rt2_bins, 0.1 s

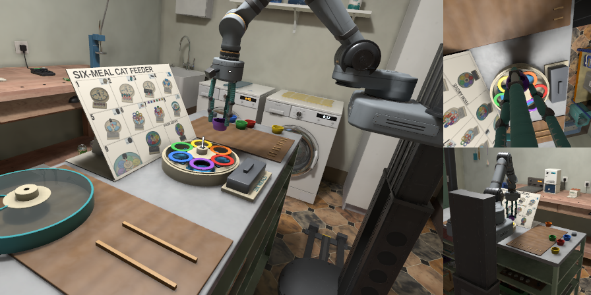R 549 205 145, 0 0 -100, -87 -49 0, 56. Base. Camera 218 1019 409, 33 -86 -39, -90 -41 13

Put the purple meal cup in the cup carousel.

0 124 149 132 129 127 126 151 128 128 128
